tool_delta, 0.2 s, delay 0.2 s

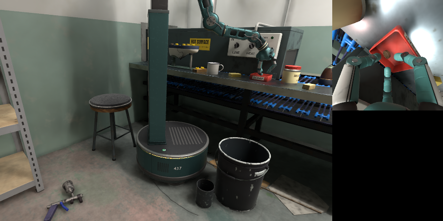R 630 176 1217, 24 93 27, -91 12 41, 37, tips 0 -27 152, 23 13 152, -23 13 153. Base. Camera 910, 1 35 94, 100 -3 0

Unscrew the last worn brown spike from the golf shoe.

R514550433507498497501t500500500i500500500m500500500 B500500500
